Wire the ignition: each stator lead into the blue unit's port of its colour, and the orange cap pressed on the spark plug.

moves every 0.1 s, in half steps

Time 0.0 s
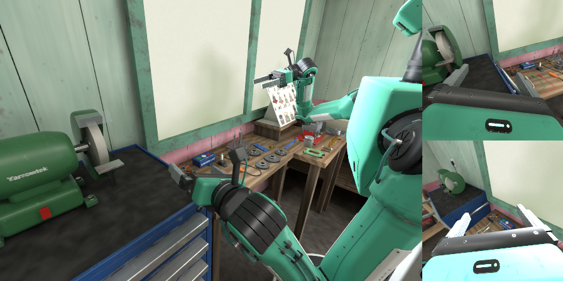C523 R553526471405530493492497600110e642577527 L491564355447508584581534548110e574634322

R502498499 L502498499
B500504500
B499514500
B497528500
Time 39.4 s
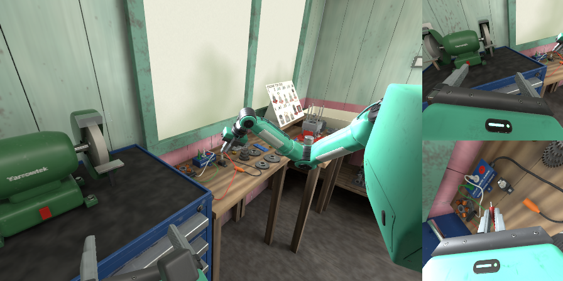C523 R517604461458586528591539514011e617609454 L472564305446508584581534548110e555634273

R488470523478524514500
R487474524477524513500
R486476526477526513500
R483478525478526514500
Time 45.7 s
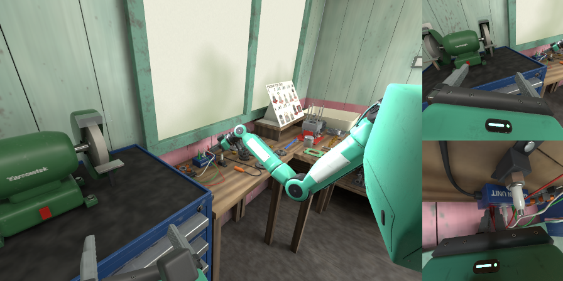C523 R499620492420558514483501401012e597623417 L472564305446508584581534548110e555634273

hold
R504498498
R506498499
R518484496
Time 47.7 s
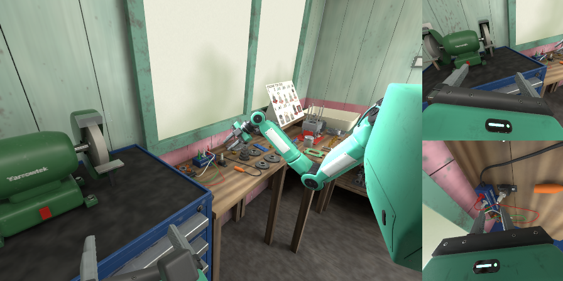C523 R523605479433574512551557435036e622623436 L472564305446508584581534548110e556634273

R522496481525474488500
R521496479525474488500
R520498482525476488500
R519500483525476488500e524492520
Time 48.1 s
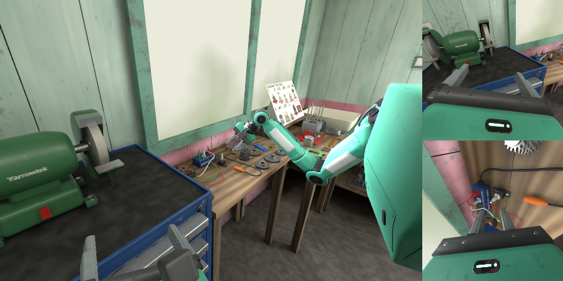C523 R527605475438577515567562459036e629621442 L472564305446508584581534548110e556634273

R519500483525474488500e524492518
R519500483525474488500
R519502483527476488500
R516504482527476488500
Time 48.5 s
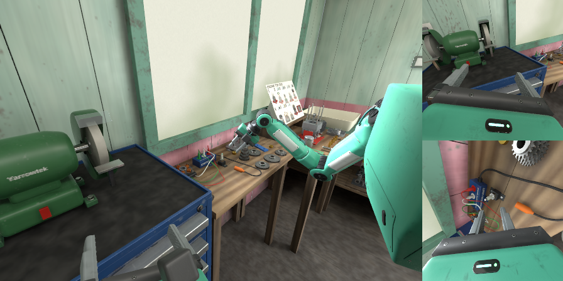C523 R531606472442579520578561485036e635618446 L472564305446508584581534548110e555634273

R515504484525476488500
R515506484525476488500
R513508485525474488500
R513508485525474488500e521486517
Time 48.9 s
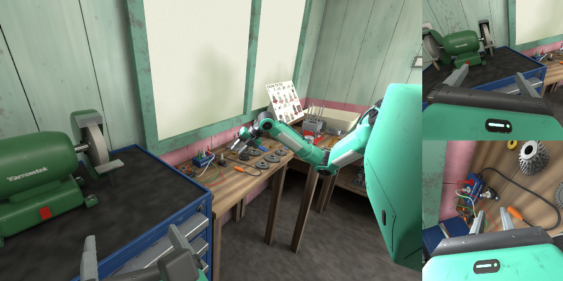C523 R533608469445580525584553512036e641615452 L472564305446508584581534548110e555634273

R514508487525476488500e520488515
R511510486525476488500e519484518
R510510489527474488500e519482518
R508510490527474488500
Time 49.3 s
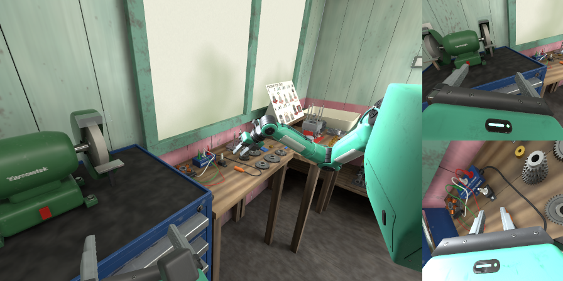C523 R535610466448579531583540538036e645611455 L472564305446508584581534548110e555634273

R508512490525476488500
R507514492525476488500
R507516492525474488500
R506514493526476490500
